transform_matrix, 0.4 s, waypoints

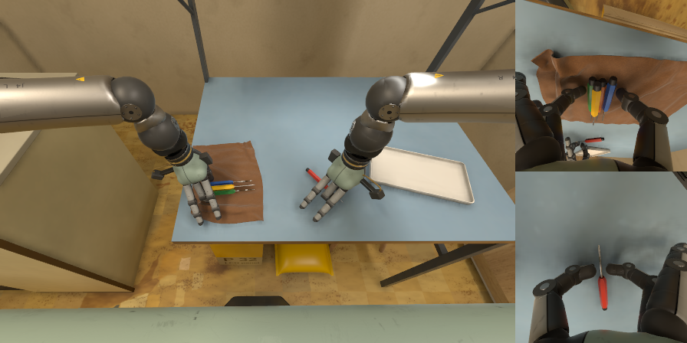R 442 -217 10, -3 4 -100, -60 80 5, 13, tips 0 -16 129, 23 100 132, 0 14 130, -23 103 129. L 463 128 21, 3 -26 -96, 99 12 0, 45, tips 0 32 145, 23 -102 129, 0 -30 147, -23 -97 134. Base. Camera 127 -1 575, 57 -1 -82, -1 -100 0
right matrix: -0.800 -0.599 -0.034 0.442 -0.600 0.799 0.037 -0.217 0.005 0.050 -0.999 0.010; gripper: 0.013; thumb: 0.000 -0.016 0.129; index: 0.023 0.100 0.132; middle: 0.000 0.014 0.130; ring: -0.023 0.103 0.129
left matrix: -0.119 0.992 0.034 0.463 0.957 0.124 -0.261 0.128 -0.263 0.001 -0.965 0.021; gripper: 0.045; thumb: 0.000 0.032 0.145; index: 0.023 -0.102 0.129; middle: 0.000 -0.030 0.147; ring: -0.023 -0.097 0.134
base: 0.000 0.000 0.000

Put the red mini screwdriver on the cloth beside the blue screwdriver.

right matrix: -0.800 -0.599 -0.034 0.442 -0.599 0.799 0.038 -0.217 0.005 0.051 -0.999 0.001; index: 0.023 0.103 0.129; ring: -0.023 0.102 0.129
left matrix: -0.119 0.992 0.034 0.463 0.957 0.124 -0.262 0.128 -0.264 0.001 -0.964 0.021; ring: -0.023 -0.102 0.129
